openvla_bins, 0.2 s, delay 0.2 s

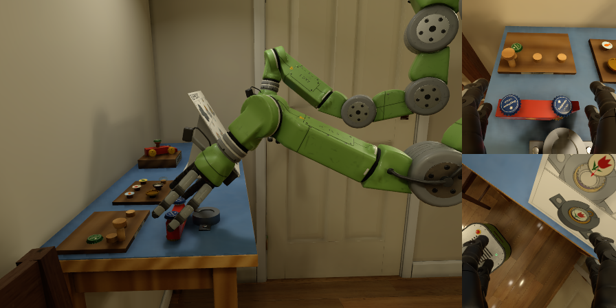R 92 -62 1006, -22 97 6, -60 -18 78, 126, tips 18 -74 147, 18 74 147, -18 74 147, -18 -74 147. L -116 98 613, -72 68 16, 1 -23 97, 126, tips 18 75 147, 18 -74 147, -18 -74 146, -18 74 147. Base. Camera 288, -3 -97 -23

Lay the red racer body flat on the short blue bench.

128 128 128 128 128 128 255 128 128 128 128 128 128 128 128 128 128 128 128 127 128 128 128 128 128 209 128 123 131 128 137 132 128 137 132 128 119 132 128 128 128
